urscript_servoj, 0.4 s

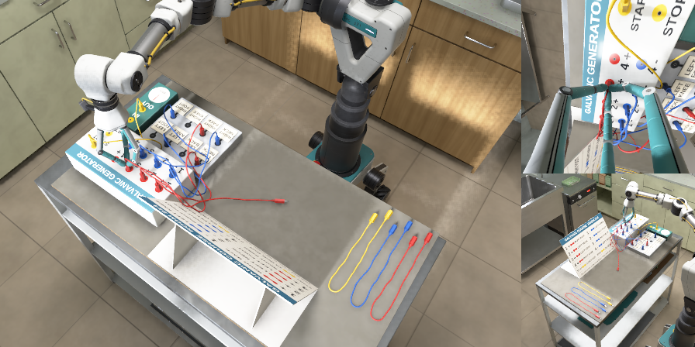R joints 110 24 -100 50 105 -88 -141, 793 -239 134, 10 10 -99, -97 24 -7, 3, tips 0 -8 199, 6 4 197, -8 4 199. Torso joints 275. Base. Camera 1078 501 1157, -41 -36 -84, -67 74 1
servoj([1.9199, 0.4218, -1.7433, 0.8766, 1.8387, -1.5315, -2.4528])
rq_move(251)
set_thumb([0.000, -0.008, 0.199])
set_index([0.006, 0.004, 0.197])
set_middle([-0.008, 0.004, 0.199])
set_torso([0.275])
set_base([0.000, 0.000, 0.0000])

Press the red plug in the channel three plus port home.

servoj([1.9276, 0.4268, -1.7362, 0.8918, 1.8374, -1.5426, -2.4419])
rq_move(219)
set_thumb([0.000, -0.019, 0.199])
set_index([0.018, 0.010, 0.200])
set_middle([-0.016, 0.009, 0.200])
